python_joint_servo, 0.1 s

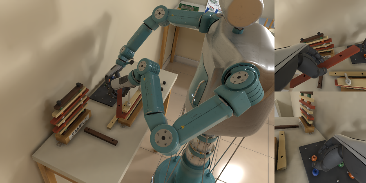R joints 91 29 -143 69 33 19 106, 540 -156 47, -20 46 -86, 92 39 0, 18, tips 15 23 124, 15 70 126, 6 43 74. L joints 55 28 -57 120 28 -98 81, 469 80 215, 5 -23 -97, -98 -20 -1, 17, tips 15 -30 124, 22 -61 125, 4 -63 125. Torso joints 418. Camera 353 841 892, 4 -76 -65, -99 -10 6
right.servo_j([1.585, 0.498, -2.498, 1.200, 0.576, 0.335, 1.842])
right.gripper.move(0.018)
right.move_thumb(0.015, 0.023, 0.124)
right.move_index(0.015, 0.070, 0.126)
right.move_middle(0.006, 0.043, 0.074)
left.servo_j([0.966, 0.495, -0.996, 2.097, 0.494, -1.709, 1.418])
left.gripper.move(0.017)
left.move_thumb(0.015, -0.030, 0.124)
left.move_index(0.022, -0.061, 0.125)
left.move_middle(0.004, -0.063, 0.125)
torso.move(0.418)

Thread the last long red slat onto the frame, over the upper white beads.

right.servo_j([1.586, 0.499, -2.497, 1.201, 0.576, 0.334, 1.841])
right.move_thumb(0.015, 0.023, 0.125)
right.move_index(0.016, 0.070, 0.125)
right.move_middle(0.006, 0.044, 0.074)
left.servo_j([0.999, 0.430, -1.012, 2.099, 0.548, -1.686, 1.330])
left.gripper.move(0.002)
left.move_thumb(0.018, -0.047, 0.119)
left.move_index(0.021, -0.048, 0.120)
left.move_middle(0.005, -0.059, 0.123)
